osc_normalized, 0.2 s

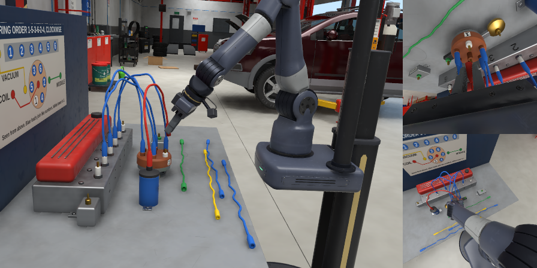R 483 83 983, 51 -17 -84, 31 95 -1, 14. Base. Camera 456 1227 1293, -6 -96 -27, -100 5 6

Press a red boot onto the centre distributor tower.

[0.137, -0.027, -0.025, -0.055, -0.119, -0.199, 0.99, 0.000, 0.000, 0.000]
